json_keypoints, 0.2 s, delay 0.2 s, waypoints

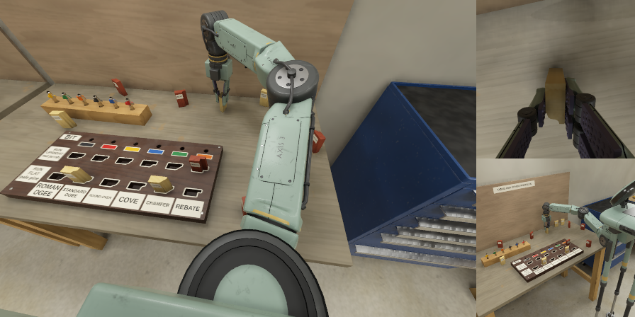R 855 174 57, 1 0 -100, -17 -99 0, 18. Base. Head 9 52. Camera 231 11 470, 61 9 -78, 15 -99 0
{"arm": {"points": [854.6, 173.9, 177.1, 858.6, 192.4, 57.1, 852.2, 154.7, 57.2]}, "base": [0.0, 0.0, 0.000], "head": [0.150, 0.900]}

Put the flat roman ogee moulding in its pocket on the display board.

{"arm": {"points": [850.1, 176.5, 205.1, 852.5, 186.9, 85.2, 849.2, 166.9, 85.1]}, "base": [0.1, 0.0, 0.000]}
